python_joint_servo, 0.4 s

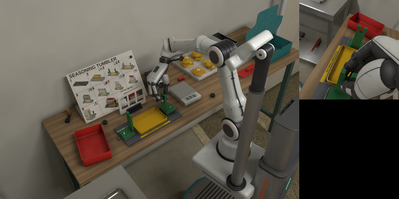R joints 11 17 98 4 102 -125, 503 45 126, -33 4 -94, 20 98 -2, 6, tips 21 53 176, 34 80 178, 8 81 178, -14 61 79, -31 60 72. Torso joints 445. Base. Camera -387 925 1218, 57 -50 -66, -70 -71 -7
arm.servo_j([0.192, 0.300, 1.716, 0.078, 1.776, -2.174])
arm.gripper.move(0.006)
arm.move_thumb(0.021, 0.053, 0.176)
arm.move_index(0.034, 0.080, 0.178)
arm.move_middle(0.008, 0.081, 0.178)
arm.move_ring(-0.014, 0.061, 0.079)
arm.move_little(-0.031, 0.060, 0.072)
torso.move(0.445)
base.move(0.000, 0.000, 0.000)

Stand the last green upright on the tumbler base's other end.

arm.servo_j([0.193, 0.311, 1.727, 0.089, 1.751, -2.176])
arm.gripper.move(0.000)
arm.move_thumb(0.024, 0.082, 0.165)
arm.move_index(0.031, 0.067, 0.172)
arm.move_middle(0.008, 0.065, 0.171)
arm.move_ring(-0.014, 0.062, 0.079)
arm.move_little(-0.030, 0.060, 0.073)
